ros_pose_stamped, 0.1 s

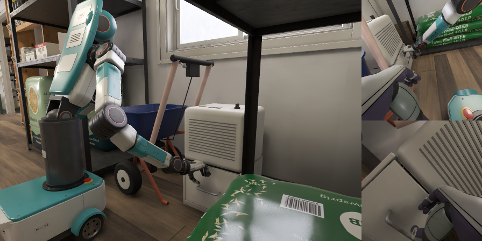R 405 -514 227, 46 -19 -87, 87 -9 48, 36, tips 15 22 122, 21 73 122, 4 73 123, -13 74 119, -28 75 108. L 187 -90 431, -34 0 -94, -40 91 14, 93, tips 15 10 122, 21 -103 119, 4 -105 123, -13 -106 119, -28 -101 98. Camera -396 -1003 682, 78 60 -18, 61 -80 -1
right_pose: {position: {x: 0.4054, y: -0.5137, z: 0.2275}, orientation: {x: 0.728, y: 0.636, z: 0.113, w: 0.229}}
right_gripper: {position: 0.0359}
right_thumb: {thumb_x: 0.0150, thumb_y: 0.0221, thumb_z: 0.1218}
right_index: {index_x: 0.0205, index_y: 0.0729, index_z: 0.1225}
right_middle: {middle_x: 0.0043, middle_y: 0.0729, middle_z: 0.1225}
right_ring: {ring_x: -0.0125, ring_y: 0.0735, ring_z: 0.1190}
right_little: {little_x: -0.0275, little_y: 0.0750, little_z: 0.1076}
left_pose: {position: {x: 0.1869, y: -0.0898, z: 0.4311}, orientation: {x: 0.213, y: -0.962, z: -0.037, w: 0.168}}
left_gripper: {position: 0.0931}
left_thumb: {thumb_x: 0.0150, thumb_y: 0.0097, thumb_z: 0.1220}
left_index: {index_x: 0.0213, index_y: -0.1034, index_z: 0.1191}
left_middle: {middle_x: 0.0040, middle_y: -0.1049, middle_z: 0.1229}
left_ring: {ring_x: -0.0126, ring_y: -0.1056, ring_z: 0.1194}
left_little: {little_x: -0.0284, little_y: -0.1015, little_z: 0.0984}

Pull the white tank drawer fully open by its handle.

right_pose: {position: {x: 0.4056, y: -0.5104, z: 0.1984}, orientation: {x: 0.701, y: 0.659, z: 0.120, w: 0.242}}
right_thumb: {thumb_x: 0.0149, thumb_y: 0.0225, thumb_z: 0.1218}
right_index: {index_x: 0.0205, index_y: 0.0733, index_z: 0.1227}
right_little: {little_x: -0.0280, little_y: 0.0745, little_z: 0.1079}
left_pose: {position: {x: 0.1853, y: -0.0902, z: 0.4310}, orientation: {x: 0.212, y: -0.962, z: -0.038, w: 0.168}}
